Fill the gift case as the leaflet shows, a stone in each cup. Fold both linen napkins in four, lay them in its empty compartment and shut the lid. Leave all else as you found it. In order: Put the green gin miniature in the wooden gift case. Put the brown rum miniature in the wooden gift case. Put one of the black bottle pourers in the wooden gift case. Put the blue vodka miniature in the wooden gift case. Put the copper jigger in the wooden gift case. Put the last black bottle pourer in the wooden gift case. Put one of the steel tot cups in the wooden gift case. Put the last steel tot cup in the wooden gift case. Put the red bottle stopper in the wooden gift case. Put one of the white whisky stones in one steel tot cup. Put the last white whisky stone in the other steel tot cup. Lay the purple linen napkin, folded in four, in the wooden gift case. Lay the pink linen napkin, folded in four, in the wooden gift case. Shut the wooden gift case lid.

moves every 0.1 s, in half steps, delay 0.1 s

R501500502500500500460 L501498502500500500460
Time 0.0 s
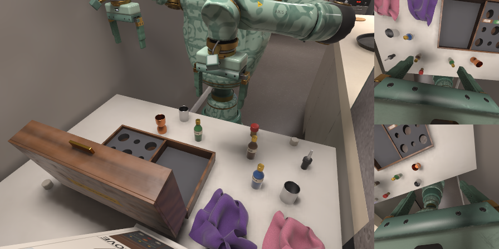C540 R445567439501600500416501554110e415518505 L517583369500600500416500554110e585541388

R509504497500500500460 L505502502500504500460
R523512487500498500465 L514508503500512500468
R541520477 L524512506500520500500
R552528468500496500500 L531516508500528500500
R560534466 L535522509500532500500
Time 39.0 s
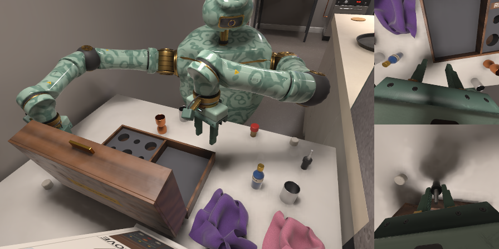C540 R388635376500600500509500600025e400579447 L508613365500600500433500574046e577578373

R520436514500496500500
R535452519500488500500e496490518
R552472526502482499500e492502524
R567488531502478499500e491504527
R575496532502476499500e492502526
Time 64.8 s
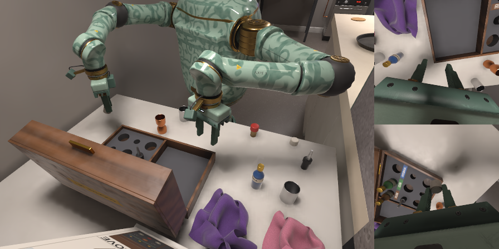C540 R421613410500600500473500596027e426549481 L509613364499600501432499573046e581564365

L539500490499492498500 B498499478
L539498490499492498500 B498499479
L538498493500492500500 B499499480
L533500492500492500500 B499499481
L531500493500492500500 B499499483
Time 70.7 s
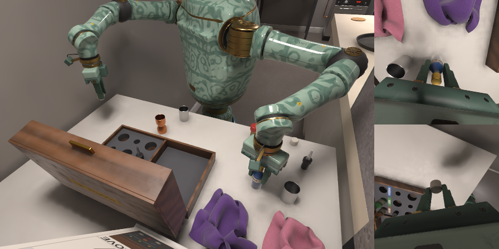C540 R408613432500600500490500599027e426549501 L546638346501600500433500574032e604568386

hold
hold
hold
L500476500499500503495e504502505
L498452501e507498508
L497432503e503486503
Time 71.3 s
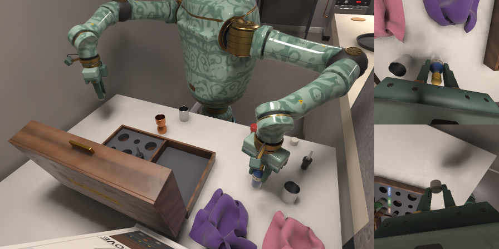C540 R408613431500600500490500599027e426549501 L546634346499600500433500574031e604569387

L493420505e499480498
L476428511e489482487
L456446520
L436466528
L421478535
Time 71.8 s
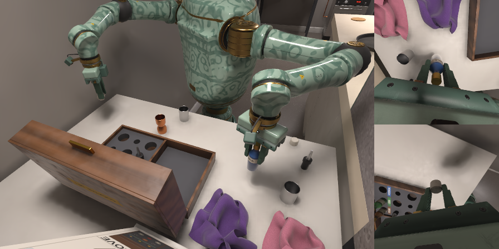C540 R408613432499600500490500599027e426549501 L539617349500600499433500574031e603564385

L417486536
L417488536
L415486537
L415486537
L415486537
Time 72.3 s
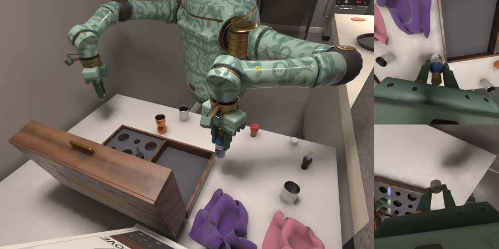C540 R408613432499600500490500599027e426549501 L516613359500600499433500574031e589562373

L415486537
L417486536
L417486536
L415486537e411500472
L413488536
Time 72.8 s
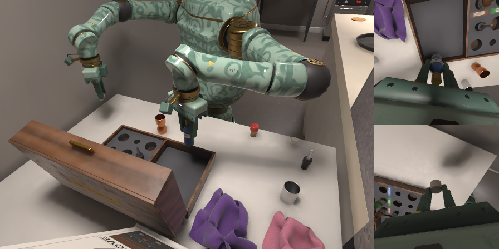C540 R408613432499600500490500599027e426549501 L493610369500600500433500574031e566565362

L413490529501498502500
L413496523501496502500
L411498519501494502500
L411500519499494503500
L411500517498494501500
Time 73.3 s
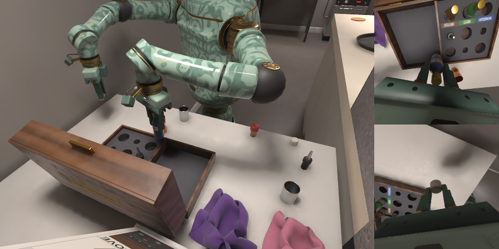C540 R408613432499600500490500599027e426549501 L468609376500600500430500571031e540564359

L411500517500494500500
L411500517501494502500
L410502515499494503500
L412504510499492503500
L414506503499492503500
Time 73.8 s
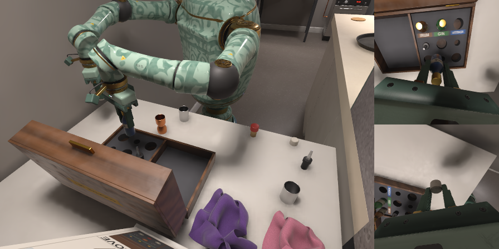C540 R408613432499600500490500599027e426549501 L443609381501600500426501567031e515563364

L421514486501492502500
L425524468501490502500
L429530456499488503500
L434534454499488503500
L455542463499492503500
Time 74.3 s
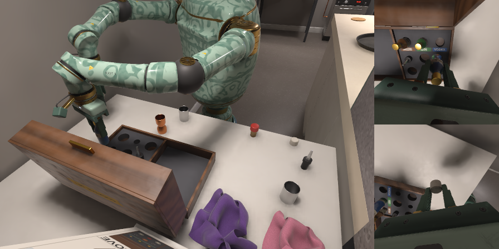C540 R408613432499600500490500599027e426549501 L422615374501600500420500560031e495566376

L476548475497496503500
L491544482
L500534487
L502520493
hold
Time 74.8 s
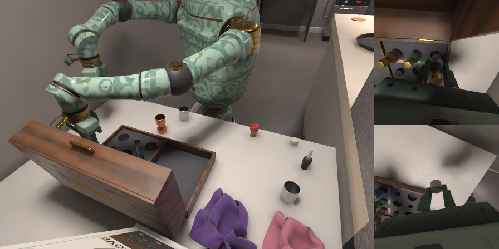C540 R408613432500600500490500599027e426549501 L417626369500600499418500557031e488571383

hold
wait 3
L503498501
hold
hold
L502498499
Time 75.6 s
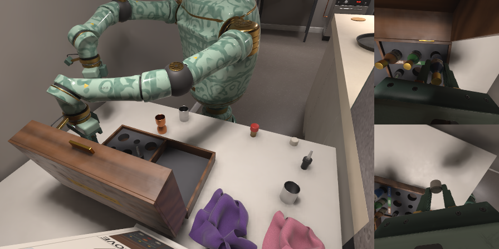C540 R408613432500600500490500599027e426549501 L417626369499600499418500557031e488571383

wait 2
L504500499502498499500
L506502498
L504504501
L503504501
L503506501
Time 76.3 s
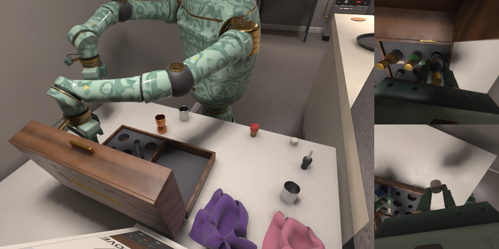C540 R408613432500600500490500599027e426549501 L418627368500600500418500557031e489572382

L500508500
L500510500
L501508502
L501508502
L503510501
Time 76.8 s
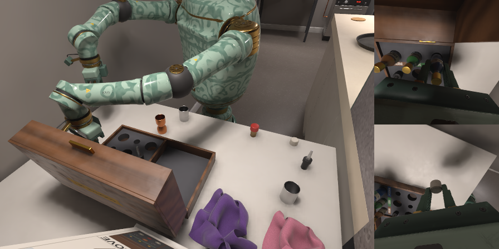C540 R408613432500600500490500599027e426549501 L418630368500600500418500557031e489573382

L503510501
L501496502
hold
L501494502
hold
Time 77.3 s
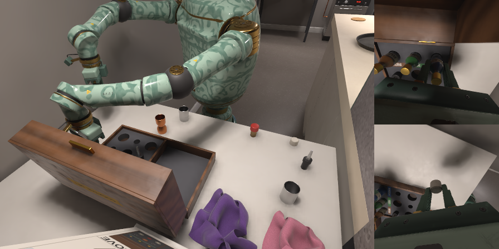C540 R408613432500600500490500599027e426549501 L418631369500600500418500557031e489574383

hold
hold
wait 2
L500498500499500498500
L500500500
L500504500
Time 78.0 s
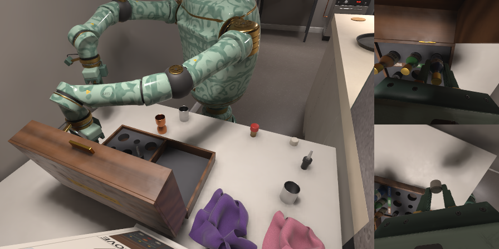C540 R408613432500600500490500599027e426549501 L418631368501600500418501557031e488574383

L500506500
L501506502
L501508502
L503508501
L503508501
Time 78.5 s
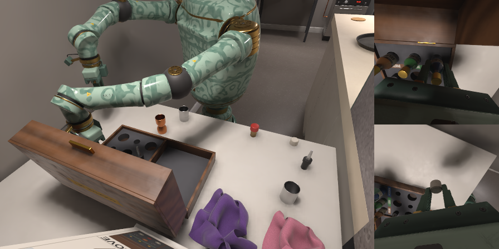C540 R408613432500600500490500599027e426549501 L418633368501600500418501557031e488575384

L502508499
L500510500
L501510502
L501508502
L502506499
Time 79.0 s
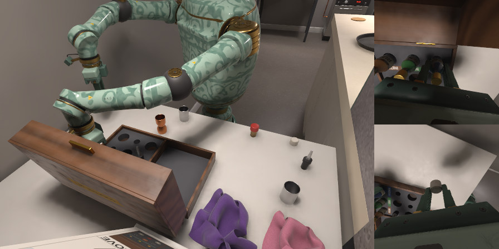C540 R408613432500600500490500599027e426549501 L418636368501600500418501557031e488576384

L500504500
hold
L500498500
hold
hold
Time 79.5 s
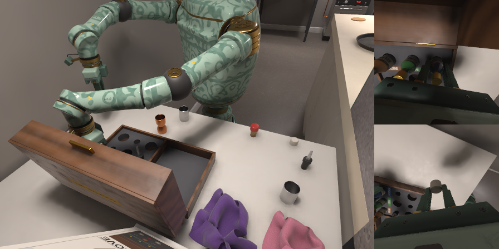C540 R408613432500600500490500599027e426549501 L417637368501600500418501557031e487576385

L503498501
hold
hold
L500500500500500500513
hold
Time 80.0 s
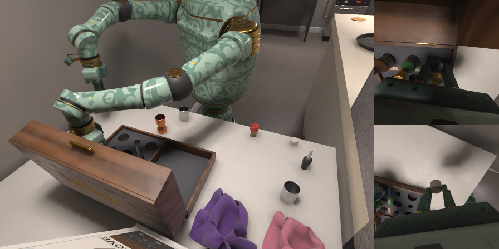C540 R408613432500600500490500599027e426549501 L418637368501600500418501557031e488577384

hold
L503498501
hold
hold
hold
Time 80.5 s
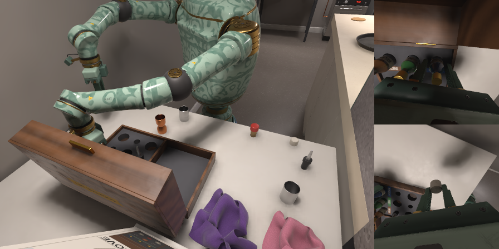C540 R408613432500600500490500599027e426549501 L418637368501600500418501557044e488577384

L500478500
L500454500
L500430500
L504418505500502500518
L520432520500506500500
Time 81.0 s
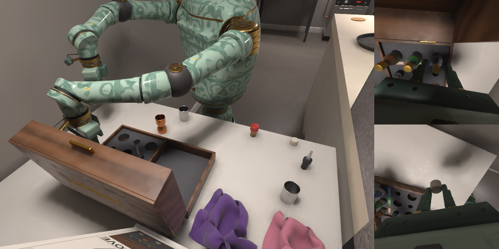C540 R408613432500600500490500599027e426549501 L417625368500600500418500557044e488572383

L538458540500510500500
L554476555502512499500
L561486563502514499500
L562492567502514499500
L563492569501514497500
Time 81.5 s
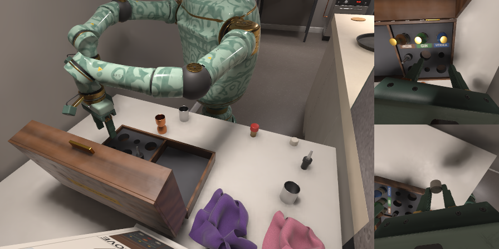C540 R408613432500600500490500599027e426549501 L429616381499600499424500565062e499569373

L567496567501514497500
L570500564502514499500
L570506560502512499500
L572508557501510497500
L572510559501510497500
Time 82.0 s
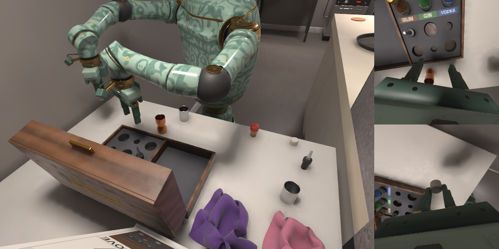C540 R408613432500600500490500599027e426549501 L447616398499600499433500574062e511567366

L572510557501510497500
L563510552501508497500
L554508544502508499500
L542506534502506499500
L530504523501504497500
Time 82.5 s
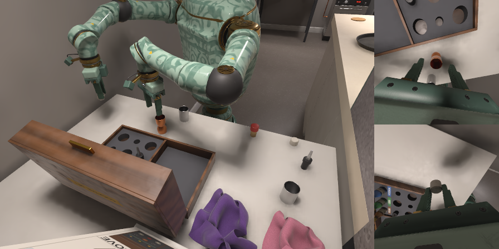C540 R408613432500600500490500599027e426549501 L464618411499600500439499579062e518567363

L516502514
hold
hold
hold
L503522508500500500496
L505546513
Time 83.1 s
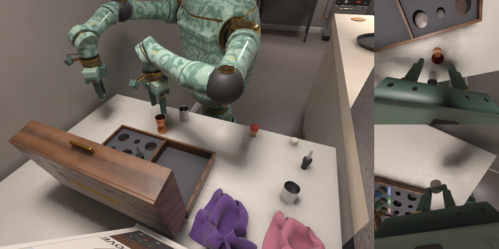C540 R408613432500600500490500599027e426549501 L467619413500600500440500580062e518567363

L503554509e498544505
L501554504
L501556502
L501552502
L501532502
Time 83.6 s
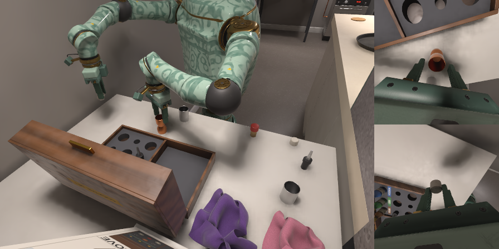C540 R408613432500600500490500599027e426549501 L467633415500600500440500580058e518577364

hold
hold
hold
L500498500500498500497
L500498500500498500497
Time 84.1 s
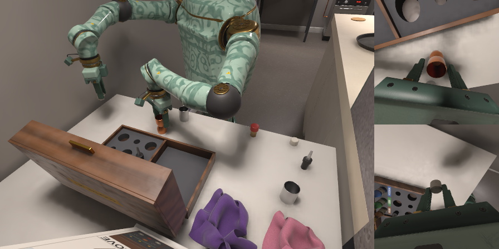C540 R408613432500600500490500599027e426549501 L467637415500600500440500580058e518579365

L502500499500500500497
hold
L501498502500500500497
L501498502
L501500502500500500497
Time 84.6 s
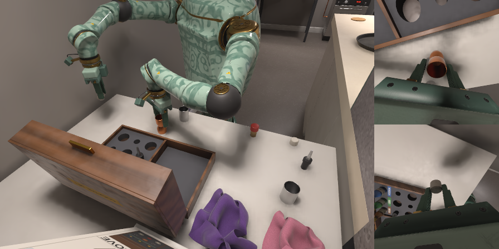C540 R408613432500600500490500599027e426549501 L467637415500600500439500579049e518579365

hold
L500498500500500500497
hold
L500498500500500500497
L503500501
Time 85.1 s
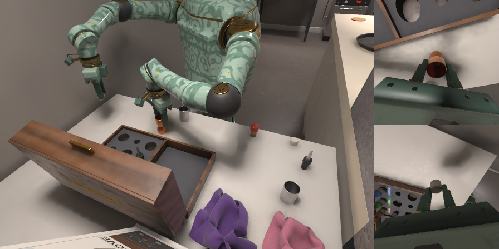C540 R408613432500600500490500599027e426549501 L467637415500600500439500580040e518579365

L503500501500500500497
hold
L500500500500500500497
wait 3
L500480500
L500458500
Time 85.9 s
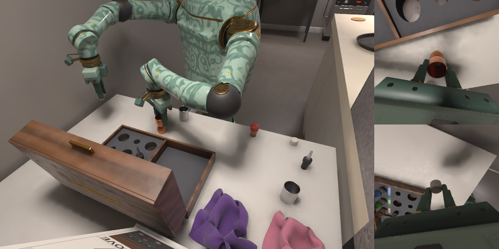C540 R408613432500600500490500599027e426549501 L467637415500600500439500580040e518579365

L499440498
L495430493
L484440478500494500500
L472460463500488500500
L460478448500484500500
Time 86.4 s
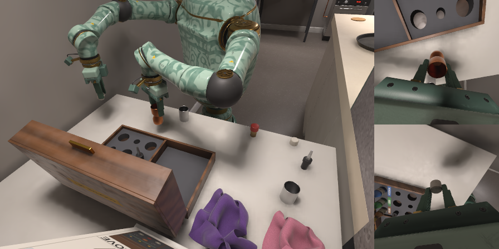C540 R408613432500600500490500599027e426549501 L464622412500600500437500578040e518569363

L455490440498482501500
L451494435498482501500
L450496433498480501500
L450496433501480502500e487508505
L451496435501480502500
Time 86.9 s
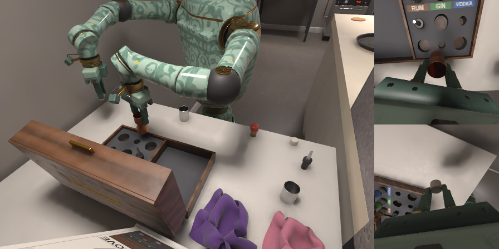C540 R408613432499600500490500599027e426549501 L451619394501600500424500565040e517567364

L454502436498482501500
L457508441498482501500
L466522453
L477534466
L486534479
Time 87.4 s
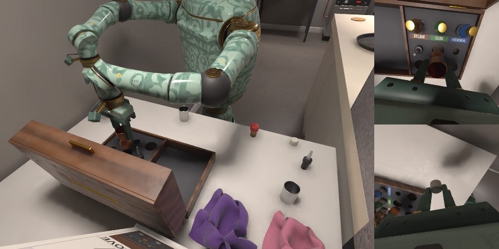C540 R408613432499600500490500599027e426549501 L440623379501600501416500554040e511570366

L491528486
L495516493
hold
L501498502
hold
hold
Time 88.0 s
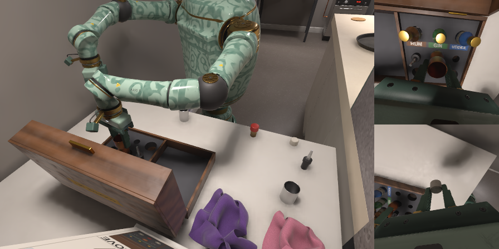C540 R408613432500600500490500599027e426549501 L438628376500600500416500555040e510573367

hold
L501500504498498501500
L505500507
L505500509497500503500
L505502509497500503500
L504504505
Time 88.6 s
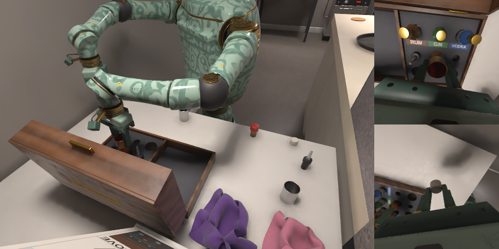C540 R408613432500600500490500599027e426549501 L439628378499600499416500554040e510573367

L501506502
L501508502
L501508502
L500508500
L500508500
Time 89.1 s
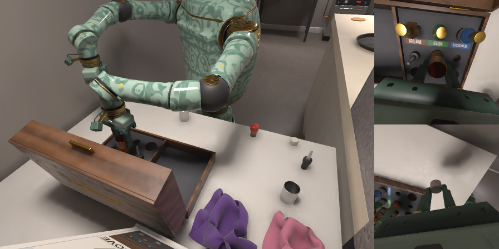C540 R408613432500600500490500599027e426549501 L439630378499600498416500554040e511574367

L503508501
L503508501
L500508500
L500508500
L501508502
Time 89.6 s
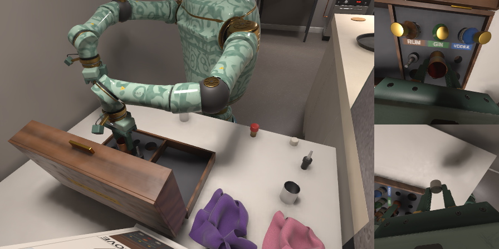C540 R408613432500600500490500599027e426549501 L439633378499600498416500554040e511576367

L501510502
L501510502
L502508499
L502508499
L500508500
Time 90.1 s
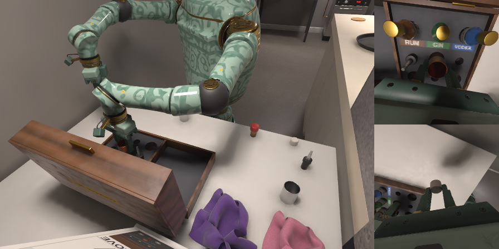C540 R408613432500600500490500599027e426549501 L439636378499600498416500554040e511577367

L501498502
hold
hold
hold
hold
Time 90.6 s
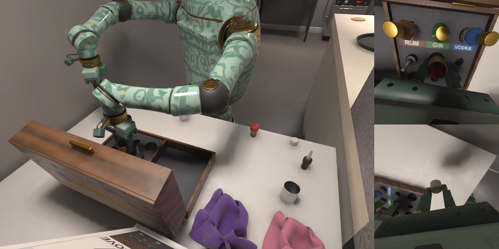C540 R408613432500600500490500599027e426549501 L439636378499600498416500554040e511577367

hold
L500498500500500500513
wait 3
L503500501
hold
hold
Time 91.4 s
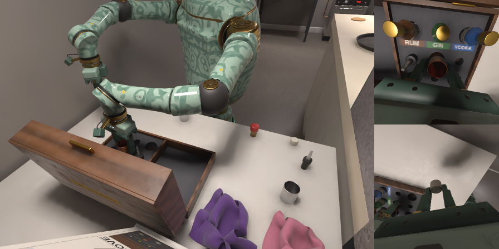C540 R408613432500600500490500599027e426549501 L439636378499600498416500554053e511577367

L500496500
L500480500
L500458500
L503436501
L504426501500500500497
L523438498
